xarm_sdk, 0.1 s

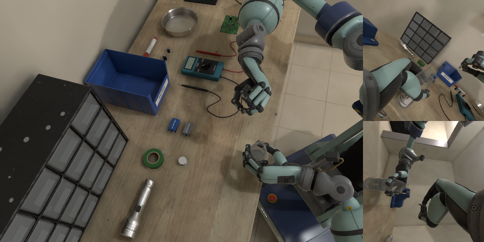R 455 -214 188, 85 37 -37, -24 91 35, 0, tips 18 37 106, 19 52 108, 7 44 65, -10 42 58. L 440 -150 78, 0 -95 -31, -100 0 -1, 18, tips 16 -29 124, 24 -61 124, 7 -63 124, -10 -43 56. Camera 671 58 771, -11 -48 -87, -90 42 -12
right.set_servo_cartesian([454.9, -214.2, 187.9, 137.3, 59.4, 156.7])
right.set_gripper_position(0)
right.move_thumb(17.8, 36.8, 106.0)
right.move_index(19.1, 52.0, 107.7)
right.move_middle(6.9, 44.3, 64.6)
right.move_ring(-9.9, 41.9, 57.6)
left.set_servo_cartesian([439.7, -149.9, 77.9, -178.6, -72.1, -91.5])
left.set_gripper_position(160)
left.move_thumb(16.1, -28.7, 123.7)
left.move_index(23.9, -60.8, 124.1)
left.move_middle(6.8, -62.7, 123.7)
left.move_ring(-10.0, -43.1, 56.0)

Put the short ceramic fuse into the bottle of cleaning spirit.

right.set_servo_cartesian([448.3, -191.3, 186.5, 140.0, 65.7, 166.6])
right.move_thumb(18.4, 40.3, 104.2)
right.move_index(19.5, 48.1, 104.9)
right.move_middle(6.9, 44.4, 64.6)
right.move_ring(-9.8, 41.2, 58.4)
left.set_servo_cartesian([440.2, -150.7, 74.5, -180.4, -72.4, -89.8])
left.set_gripper_position(28)
left.move_thumb(15.2, -47.6, 118.5)
left.move_index(22.8, -54.9, 122.5)
left.move_middle(5.6, -50.0, 117.0)
left.move_ring(-9.9, -42.4, 56.2)
